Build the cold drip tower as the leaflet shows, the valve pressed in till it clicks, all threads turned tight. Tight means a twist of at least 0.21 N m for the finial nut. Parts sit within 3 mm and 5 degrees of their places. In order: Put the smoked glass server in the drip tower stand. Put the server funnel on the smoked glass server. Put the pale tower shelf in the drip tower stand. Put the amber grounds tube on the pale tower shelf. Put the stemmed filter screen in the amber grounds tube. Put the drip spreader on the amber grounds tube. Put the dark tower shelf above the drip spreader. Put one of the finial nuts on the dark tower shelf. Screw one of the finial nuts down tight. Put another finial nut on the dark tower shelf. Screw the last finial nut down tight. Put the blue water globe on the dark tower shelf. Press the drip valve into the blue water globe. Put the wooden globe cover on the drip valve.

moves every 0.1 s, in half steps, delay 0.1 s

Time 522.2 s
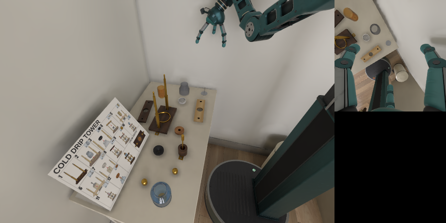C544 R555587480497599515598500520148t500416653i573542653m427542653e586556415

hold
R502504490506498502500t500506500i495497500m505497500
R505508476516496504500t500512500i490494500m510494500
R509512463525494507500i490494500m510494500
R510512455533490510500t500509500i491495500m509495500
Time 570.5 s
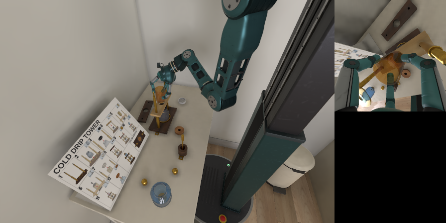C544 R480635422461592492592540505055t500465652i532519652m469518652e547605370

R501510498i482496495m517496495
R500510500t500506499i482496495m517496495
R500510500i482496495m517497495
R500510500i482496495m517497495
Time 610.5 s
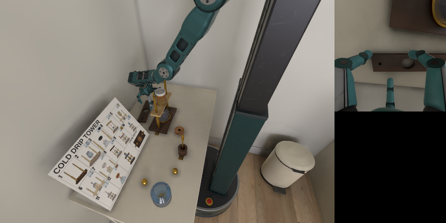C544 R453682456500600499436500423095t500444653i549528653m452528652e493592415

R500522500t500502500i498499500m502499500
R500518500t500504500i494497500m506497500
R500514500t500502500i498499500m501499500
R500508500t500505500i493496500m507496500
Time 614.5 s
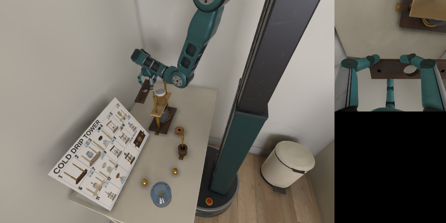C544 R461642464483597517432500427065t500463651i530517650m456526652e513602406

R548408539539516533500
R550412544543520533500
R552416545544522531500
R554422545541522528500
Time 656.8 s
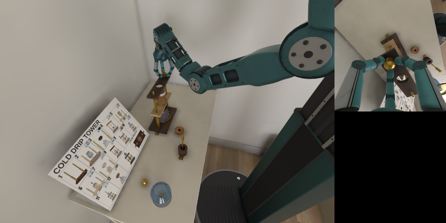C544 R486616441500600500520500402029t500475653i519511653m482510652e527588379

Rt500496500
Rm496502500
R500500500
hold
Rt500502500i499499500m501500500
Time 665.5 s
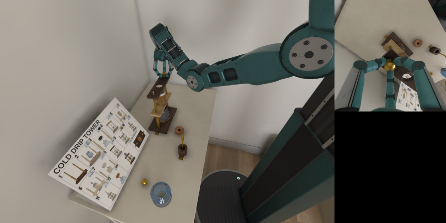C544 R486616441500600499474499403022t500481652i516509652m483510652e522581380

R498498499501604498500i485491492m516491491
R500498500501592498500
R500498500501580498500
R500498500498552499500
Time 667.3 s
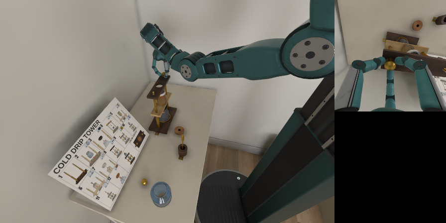C544 R486616441500600499456499410029t500477652i519511652m480512652e522581380

R502498501502392501500t500505500i496498500m503498500
R500500500500392500500t500505500i496498500
R502500501500414500500t500505500
R500500500499454502500t500500499m504498500
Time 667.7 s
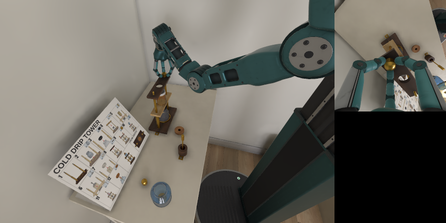C544 R486616441501600499531499405025t500479653i518510653m482510652e529588379

R500500500499508502500t500502499m501500500
R501502498500562500500t500507497i493496497m507496497
R499500497500596500500t500512495i487493493m513493493
R498500499500608500500i488493494
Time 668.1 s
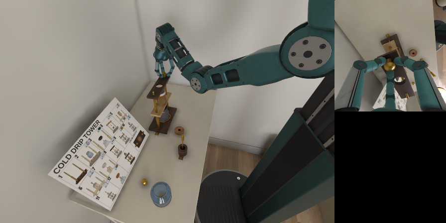C544 R486616441500600499514499401023t500480652i516509652m483510652e526587379

R498500499501610498500t500512495i487493493m513492493
R500498500499610497500t500513494i486492492m514492492
R500498500499604497500t500514494i485491492m515491492
R499498502501592498500
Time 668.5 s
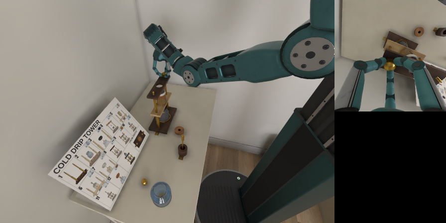C544 R486616441499600499440499420021t500481652i516509652m483510652e519574382

R499498502501582498500t500512495i488493494m513492493
R502498501501556498500t500505498i495497497m505497497
R502498501500526500500t500499500i501500500m499500500
R502498501500484500500m499501500
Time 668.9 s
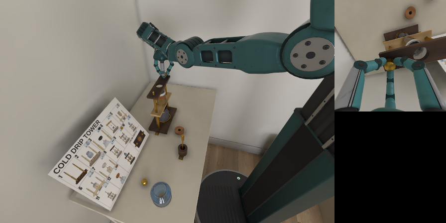C544 R486616441500600500409500458022t500480652i516509652m483510652e515561386

R502500501500448500500t500498500i501501500m499501500
R500500500500428500500t500498500i501501500m498501500
R500500500499414502500t500498500
R500500500499400502500
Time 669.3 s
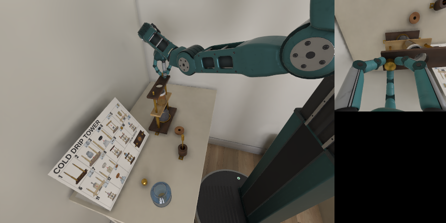C544 R486616441500600499431500427027t500478653i518511652m481511652e519575382

R503502499500392500500i501501500
R503500499502392501500t500502500i499499500m501499500
R503500499502392501500t500505500i496498500m503498500
R500500500500396500500t500505500
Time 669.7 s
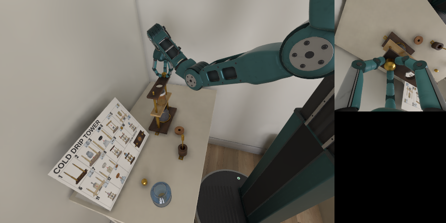C544 R486616441500600499501499400028t500478653i519511652m481511652e527587379

R500500500500430500500t500500499i496498500m504498500
Rt500503499i498499499m502499499
R500500500499530502500t500508496i491495495m508495496
R500502500499580502500t500511496i488493493m511494494
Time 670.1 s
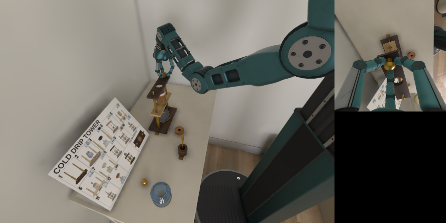C544 R486616441500600500539500408024t500479653i517510653m482510652e529589379

R500500500500604500500
R498500499499610497500t500511496i488493494m512493494
R498500499499610497500t500512495i486492493m513492493
R500498500501608498500t500513494i485491491m515492492
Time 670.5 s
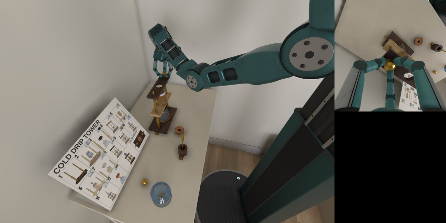C544 R486616441499600499467499406021t500480652i516509652m483510652e521580380

R500498500501598498500
R499498502501588498500
R499498502500572500500t500509496i490494495m510494495
R502498501500544500500t500502499i498499499m502499499
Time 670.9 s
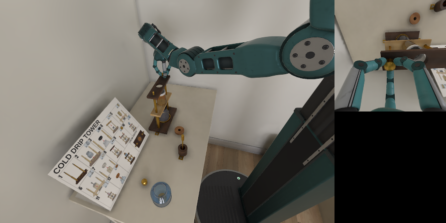C544 R486616441500600500415500448021t500481652i515509652m483510651e516564385

R502498501500510500500t500499500i501500500m499500500
R502500501500468500500t500498500i501501500m499501500
R502500501500438500500t500498500i501501500m498501500
R503500499500422500500t500498500i501501500m498501500
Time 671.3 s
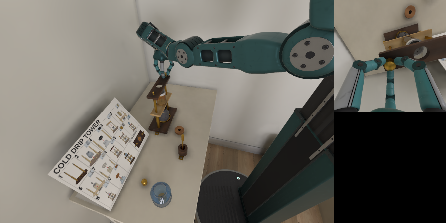C544 R486616441500600500416500445026t500479652i518510652m482510652e517569384

R501500498500408500500t500498500i501501499m498501500
R500502500500396500500m499500500
R500502500500392500500t500499500i502501500
R502500501499392502500t500505500i497498501m503498501
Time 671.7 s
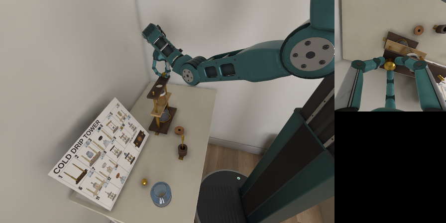C544 R486616441500600499470499404029t500476652i519511652m480511652e523583379

R503500499499392502500t500505500i497498501
R502500501501406503500t500505500m504498500
R500500500502444501500t500499500i495497500m501500500
R501500498500496500500t500504498i495497497m506497497
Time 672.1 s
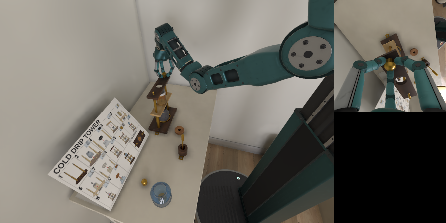C544 R486616442500600500539500408025t500480653i518510653m482511653e529589379

R501500498498554499500t500509496i489494494m512493494
R498500499498592499500t500511495i488493493m513492493
R498500499500606500500
R500498500501610498500t500512495i487492493m514492493
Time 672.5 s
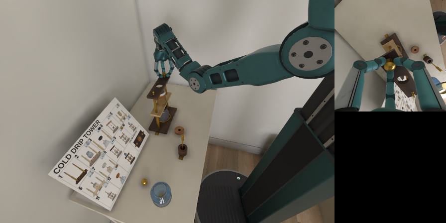C544 R486616441500600499499499400022t500480652i516509652m483510652e525585379

R500498500501610498500t500513494i486492492m515491492
R500498500501604498500t500514494i485491491m516491491
R500498500501594498500i485491492
R499498502501586498500t500513494i486492492m515491492
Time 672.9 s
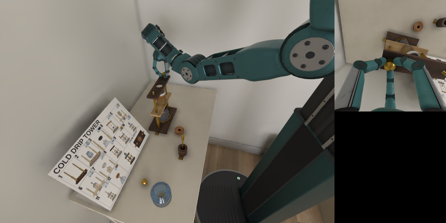C544 R486616441499600499429499429021t500480652i515509652m483510652e517571383

R502498501500562500500t500506498i493496497m507496497
R502498501500532500500t500499500i499500500m500500501
R502498501500492500500i501500500m499501500
R502500501500454500500t500498500i501501500m499501500
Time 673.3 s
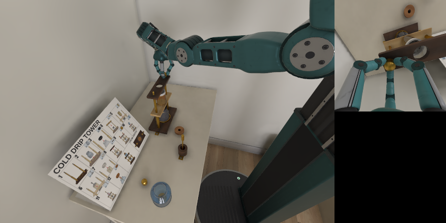C544 R486616441500600500409500459024t500479653i516509653m482510653e515562386

R502500501500432500500t500498499i501501499m498501499
R500500500500416500500t500497499i501501499
R500500500500402500500t500499500m498501500
R503502499500392500500
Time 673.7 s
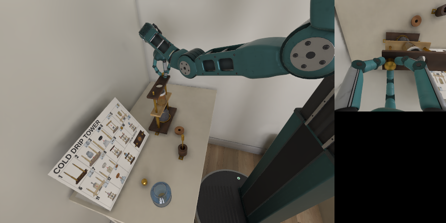C544 R486616441500600499442499419028t500477652i518511652m481511652e520578381

R503502499500390500500t500499501i500500501m500500501
R503500499499392502500t500504500i497498500m504498500
R500500500499394502500t500505500i497498500
R502500501501422503500i496498500m505497500
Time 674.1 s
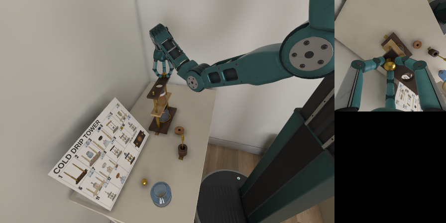C544 R486616441500600499517499401026t500478653i518510652m481511653e528588379

R502500501502462501500t500501500i499500500m501499500
R500500500500520500500t500505498i493496497m508495496
R500502500498572499500t500509496i488493494m513493493
R500500500498602499500
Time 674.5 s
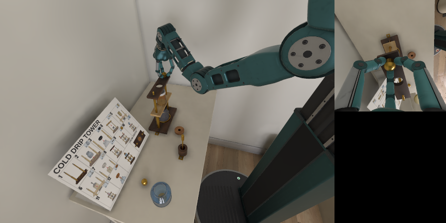C544 R486616441500600499529499404023t500479653i516509652m482510653e527588379

R500500500500608500500t500510496i488493494m513492493
R500500500501608498500t500511495i487493493m515492492
R500498500501608498500t500512494i485492492m516491491
R500498500501602498500
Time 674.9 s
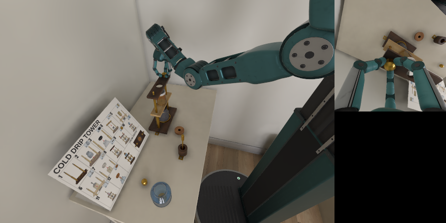C544 R486616441499600499453499412022t500480652i515509652m483510652e520578381

R500498500501590498500m517491491
R500498500501576498500
R502498501500548500500
hold
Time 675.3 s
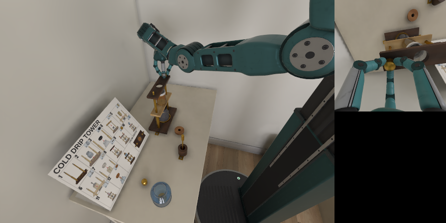C544 R486616441500600500411500455021t500480652i515509652m483510652e515562386

hold
hold
R502498501500502500500t500506497i492496496m508495496
R502498501500498500500t500501500i499500500m501500500
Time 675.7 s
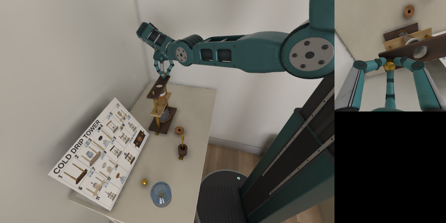C544 R486616441500600500409500458021t500480652i515509652m483510652e515561386

R502498501500472500500t500499500i501500500m499500500
R502500501500444500500t500498500i501501500m499501500
R503500499500426500500t500498499i501501499m498501499
R501500498499410502500t500497500i501501500
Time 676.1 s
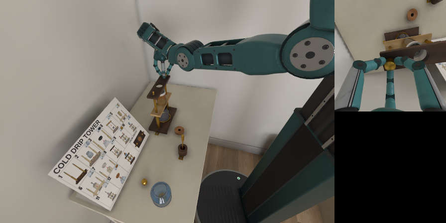C544 R486616441500600499423500437026t500478652i518510653m482511653e518572383

R500502500499398502500t500499500i501501499m498501500
R502502501502392501500
R502500501502392501500t500502500i497498500m502499500
R501500498500392500500t500504500m504498500
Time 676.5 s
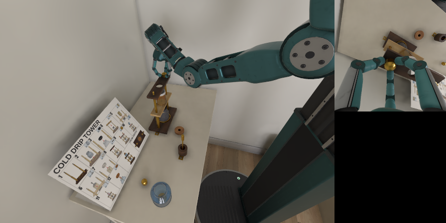C544 R486616441500600499486499401029t500477652i519511652m480512652e525586379

R500500500500402500500
R500500500499436502500t500499500i501500500m504498500
R502500501499484502500t500502499i496497498m503498498
R502500501500542500500t500507497i489494495m510494495
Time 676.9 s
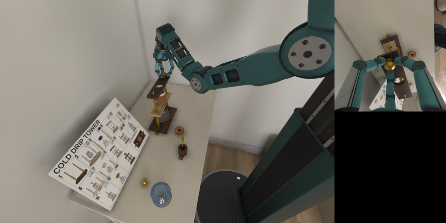C544 R486616441500600499541499409025t500478652i518510653m482510653e529589380

R501502498500586500500t500511495i485491492m514492492
R500500500500606500500t500509496i489494494m511493494
R500500500501610498500t500510496i488493494m512493494
R500498500501608498500t500510496i487493493m514492493
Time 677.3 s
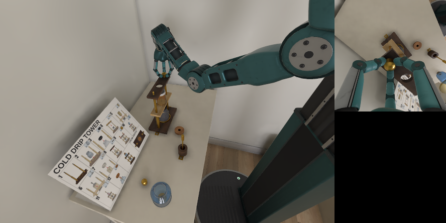C544 R486616441499600499482499402022t500480652i515509652m483510652e523583379

R500498500501606498500t500512495i485492492m515491492
R500498500501594498500
R500498500499584497500
R502498501500568500500t500507497i491495495m509494495
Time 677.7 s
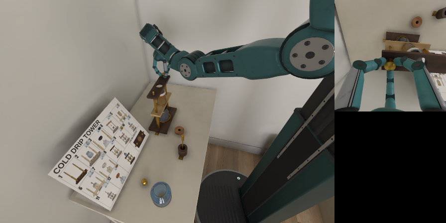C544 R486616441500600500422500438022t500480652i515509652m483510652e516567384

R502498501500540500500t500501499i498499499m502499499
R502498501500504500500t500499500i501500500m499500500
R502500501500464500500t500498500i501501500m499501500
R503500499500438500500t500498500i501501500m498501500
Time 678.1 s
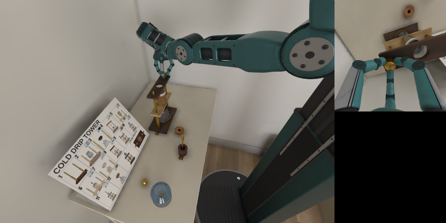C544 R486616441500600499411500454025t500479652i517510652m482510652e516565385

R501500498500420500500t500498500
R500500500499406502500t500499500i500500499
R500502500499396502500t500501500
R503500499500392500500t500501500
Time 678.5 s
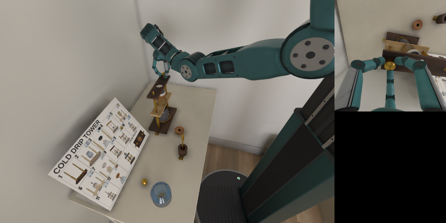C544 R486616441500600499454499411028t500477652i518510652m480511652e522581380

R503500499502390501500t500503501i497498501m504498500
R500500500502390501500t500503501i498499501
R502500501502410501500t500499500i497498500
R500500500499450502500t500502499i498499499
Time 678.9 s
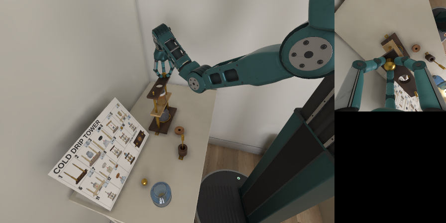C544 R486616441500600500530500405025t500478653i517510653m482510653e529589379

R500502500499502502500t500507497i492495496m508495496
R500502500498558499500t500512495i486492492m514492492
R500500500498594499500t500509496i488493494m512493494
R500500500501608498500t500509496m512493494
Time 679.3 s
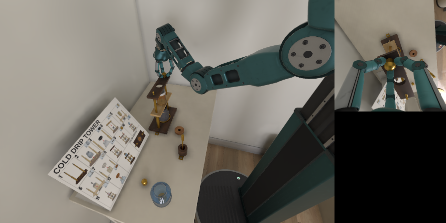C544 R486616441500600499516499401022t500480652i516509652m483510652e526587379

R501500498501610498500t500510496i487492493m513492493
R501498498501610498500t500511495i485492492m515492492
R500498500501602498500t500512495i484491492m516491492
R500498500501590498500
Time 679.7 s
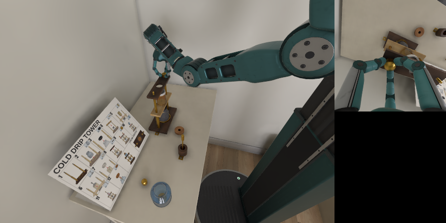C544 R486616441500600499441499419022t500480652i516509652m483510652e519575382

R500498500500582500500i485492492m515492492
R503498499500560500500t500505498i493496497m507496497
R503500499500530500500t500499500i500500499m499500500
R500500500500492500500i501500500
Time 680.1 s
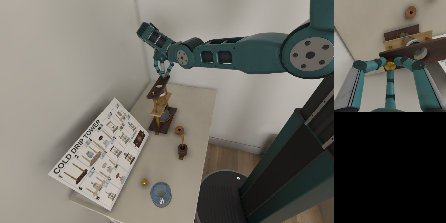C544 R486616441500600500409500458022t500480652i516509652m483510652e515561386

R501500498500454500500t500498500i501501500m499501500
R503500499500432500500t500498500i501501500m498501500
R503500499500416500500
R500500500500402500500
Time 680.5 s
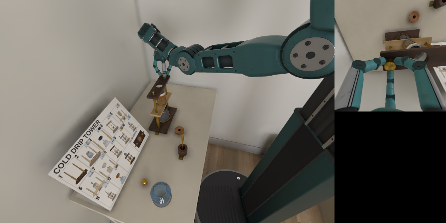C544 R486616441500600499429499430027t500478652i518510652m481511653e519575382

R500502500500392500500
R502500501500392500500m501499500
R502500501499392502500t500504500i496498500m504498500
R500500500499394502500
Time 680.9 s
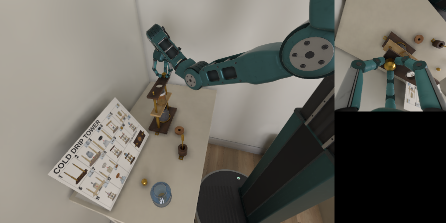C544 R486616441500600499498499400028t500477652i518511652m481511652e526587379

R502500501501422503500i499499500m504497500
R500500500502462501500t500501499i498499499m502499499
R501500498500520500500t500506497i492495496m509495495
R501500498498572499500t500509496i487493494m513492493
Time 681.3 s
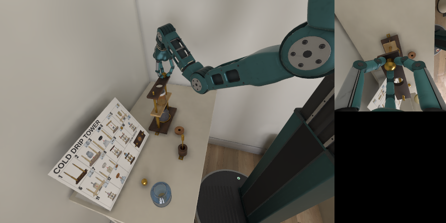C544 R486616441500600500540500409024t500479652i517510653m482510653e529589379

R501500498500600500500i488493494m512493494
R501500498500608500500t500510496i488493494m512493494
R500500500501610498500t500511496i487492493m514492493
R500498500499610497500t500512495i485491492m516491492
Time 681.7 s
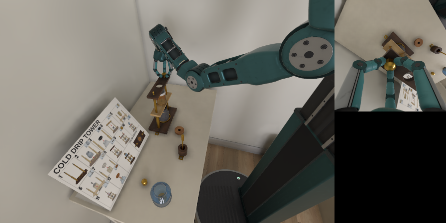C544 R486616441499600499471499404022t500480652i516509652m483510652e522581380

R500498500501600498500m516491491
R500498500501588498500
R500498500501576498500t500509496i488493493m513492493
R501498498500552500500t500504499i495497498m505497498
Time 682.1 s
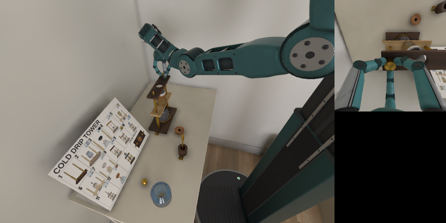C544 R486616441500600499417500445022t500480652i516509652m484509652e516565385

R503498499500520500500t500499500i501500500m499500500
R500500500500480500500t500499500m499501500
R500500500500446500500t500498500i501501500m499501500
R501500498500426500500t500498500i501501500m498501500
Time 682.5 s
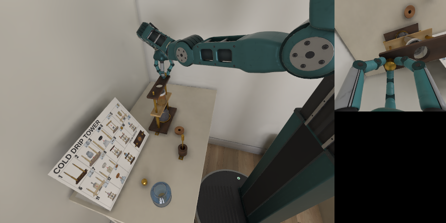C544 R486616441500600500414500449025t500479652i518510653m482510652e516568384

R501500498499410502500t500498500
R501502498499398502500t500499500
R502500501500394500500i501501500m499501500
R502500501502392501500t500503500i497498500m503498500
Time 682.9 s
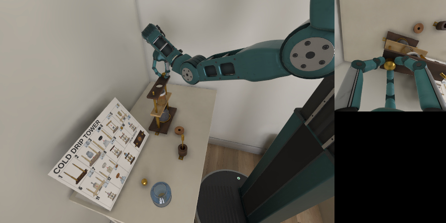C544 R486616441500600499465499406029t500477652i519511653m480511653e523583379

R502500501502392501500t500505500i495497500m505497500
R503500499500398500500
R502500501499434502500t500499500i499500499m505497500
R500500500499478502500t500505498i493496497m506497497
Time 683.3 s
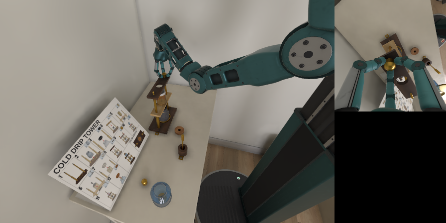C544 R486616441501600499537499407024t500479653i517510654m483510653e529589379

R500502500500536500500t500510495i488493493m512493493
R500502500500582500500i487492493
R498500499500606500500i488493494m512493493
R498498499501610498500t500510496i487492493m514492492
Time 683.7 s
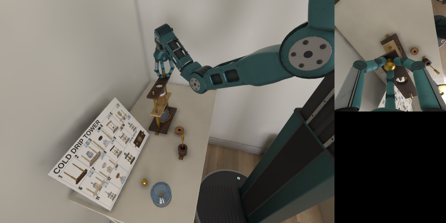C544 R486617441499600499505499400022t500480652i516509652m483510653e525586379

R498498499501610498500t500511495i485492492m515491491
R498498499501608498500t500512494i484491491m517490490
R500498500501596498500t500512495
R499498502499584497500
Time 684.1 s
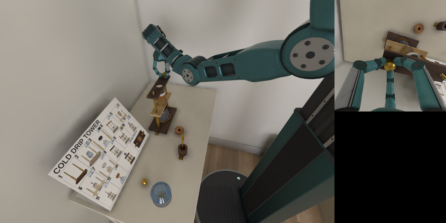C544 R486617441499600500433499426021t500481652i516509652m484509652e518573382

R499498502498570499500m516490491
R502498501500542500500
hold
hold
